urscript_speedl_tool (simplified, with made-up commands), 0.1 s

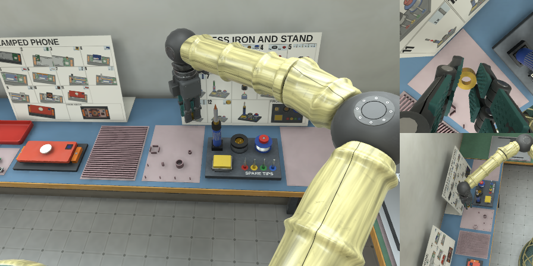R -76 644 666, -1 100 -1, 42 0 -91, 20. Camera 755, -5 74 67, 100 7 0

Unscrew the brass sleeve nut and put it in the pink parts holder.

speedl(in_tool([-0.008, -0.022, 0.196, 0.02, -0.03, 1.20]), a=5)
rq_move(254)
